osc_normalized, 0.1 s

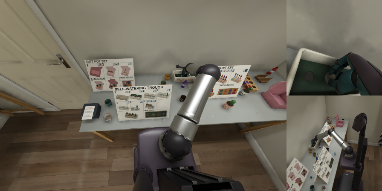R 721 -324 856, 3 -5 -100, 91 -42 5, 8, tips 14 33 124, 24 56 125, 6 58 125, -10 43 55, -22 42 51. Base. Camera 13 148 1589, 54 -4 -84, -6 -100 0

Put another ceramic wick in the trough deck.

[0.000, 0.000, 0.000, 0.000, 0.000, 0.000, 0.69, 0.000, -0.016, 0.000, 0.003, 0.020, 0.000, 0.000, 0.018, 0.000, 0.000, 0.000, 0.000, 0.000, 0.000, 0.000, 0.000, 0.000, 0.000]
